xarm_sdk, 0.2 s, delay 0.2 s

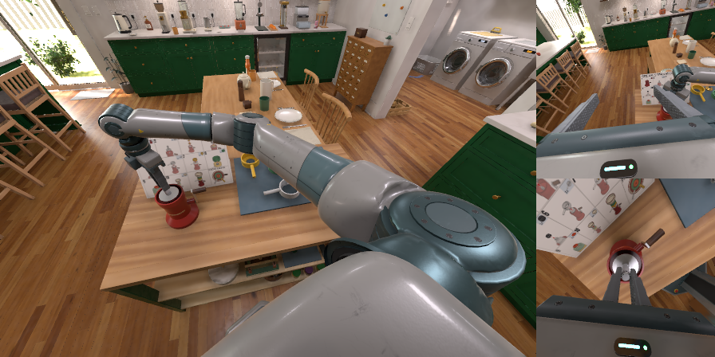R 684 21 214, 0 1 -100, -94 -34 -1, 19. L 562 324 616, 85 -23 -47, -28 -96 -3, 128. Base. Head -36 48. Camera 120 -43 721, 54 -39 -75, -59 -81 0
right.set_servo_cartesian([684.0, 21.4, 214.2, -179.6, 0.3, -70.3])
right.set_gripper_position(126)
left.set_servo_cartesian([562.4, 323.7, 615.7, -176.7, -62.0, -19.0])
left.set_gripper_position(850)
base.move(0.0, 0.0, 0.0)
head.move(-35.9, 48.1)

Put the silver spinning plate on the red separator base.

right.set_servo_cartesian([683.6, 20.2, 206.1, -180.1, 0.1, -70.0])
right.set_gripper_position(0)
left.set_servo_cartesian([562.4, 323.6, 615.7, -176.5, -62.0, -19.1])
head.move(-35.8, 48.0)
